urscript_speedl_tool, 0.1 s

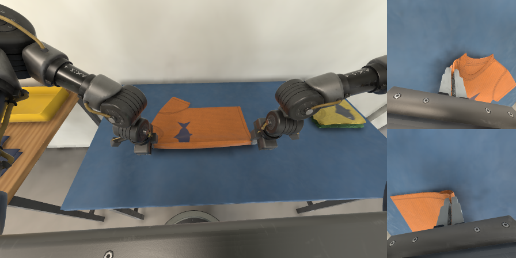R 259 517 329, -1 96 30, 4 30 -95, 4. L -177 517 309, -1 96 30, -4 -30 95, 4. Base. Head -3 53. Camera 1365, 0 80 61, 100 0 0

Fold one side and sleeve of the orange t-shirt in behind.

speedl(in_tool([0.010, 0.057, 0.029, 0.16, -0.02, 0.01]), a=5) # right
rq_move(246) # right
speedl(in_tool([0.002, -0.049, 0.029, -0.22, 0.00, 0.00]), a=5) # left
rq_move(248) # left
set_base([0.000, 0.000, 0.00])
set_head([0.00, 0.00])
